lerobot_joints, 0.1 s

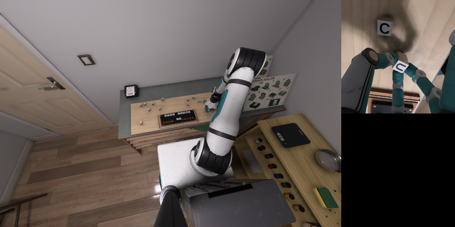R joints 31 51 106 0 23 -170, 482 -256 869, 0 0 -100, -75 67 0, 14, tips 0 -15 146, 109 -36 133, 9 14 147, -8 11 145, -109 -36 132. Torso joints 818. Base. Head -10 60. Camera 9 173 1748, 49 -9 -87, -17 -98 0
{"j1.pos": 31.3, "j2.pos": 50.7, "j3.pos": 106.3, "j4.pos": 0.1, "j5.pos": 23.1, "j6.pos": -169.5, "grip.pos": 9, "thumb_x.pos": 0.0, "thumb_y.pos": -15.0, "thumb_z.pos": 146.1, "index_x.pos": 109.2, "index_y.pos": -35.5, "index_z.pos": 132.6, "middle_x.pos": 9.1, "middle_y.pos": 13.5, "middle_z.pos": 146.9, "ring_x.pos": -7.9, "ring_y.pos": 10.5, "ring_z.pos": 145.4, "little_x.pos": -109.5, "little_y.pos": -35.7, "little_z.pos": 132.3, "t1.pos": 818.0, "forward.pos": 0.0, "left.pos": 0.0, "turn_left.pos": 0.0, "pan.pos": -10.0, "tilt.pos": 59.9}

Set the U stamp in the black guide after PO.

{"j1.pos": 31.0, "j2.pos": 46.5, "j3.pos": 108.5, "j4.pos": 0.1, "j5.pos": 25.1, "j6.pos": -167.2, "grip.pos": 0, "thumb_x.pos": 0.0, "thumb_y.pos": -9.0, "thumb_z.pos": 143.1, "index_x.pos": 103.2, "index_y.pos": -33.5, "index_z.pos": 137.6, "middle_x.pos": 6.1, "middle_y.pos": 7.6, "middle_z.pos": 142.9, "ring_x.pos": -5.9, "ring_y.pos": 8.5, "ring_z.pos": 143.4, "little_x.pos": -103.5, "little_y.pos": -33.7, "little_z.pos": 137.3, "t1.pos": 818.1, "forward.pos": 0.0, "left.pos": 0.0, "turn_left.pos": 0.0, "pan.pos": -10.1, "tilt.pos": 60.0}
